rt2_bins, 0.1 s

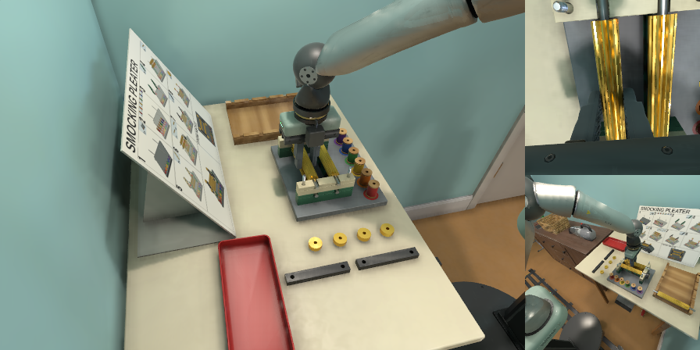R 546 -274 70, 0 0 -100, -100 0 0, 21. Camera 761 275 612, -15 -69 -71, -98 22 -1

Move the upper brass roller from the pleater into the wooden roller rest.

0 128 128 132 128 128 128 255
